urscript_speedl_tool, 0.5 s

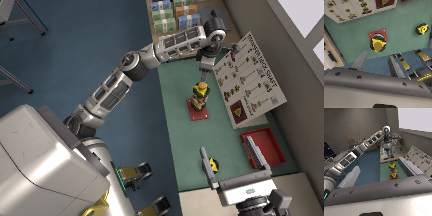R 125 458 113, -22 11 97, 97 5 22, 110. L 132 618 465, 0 100 0, -30 0 -95, 60. Base. Camera 958, -7 89 45, 100 8 0

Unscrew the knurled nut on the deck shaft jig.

speedl(in_tool([-0.073, -0.072, 0.201, -0.09, -0.45, 0.00]), a=5) # right
rq_move(0) # right
speedl(in_tool([-0.001, 0.000, 0.151, 0.00, -0.01, 0.57]), a=5) # left
rq_move(130) # left
set_base([0.000, 0.000, 0.000])
